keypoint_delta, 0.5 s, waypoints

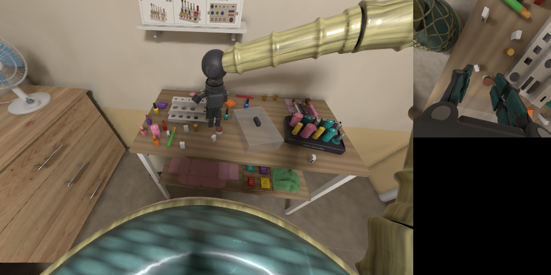R 28 446 476, 0 100 1, -15 -1 99, 48. Camera 582, 0 77 64, 100 0 0

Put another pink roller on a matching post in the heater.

R307502515507499501487499497
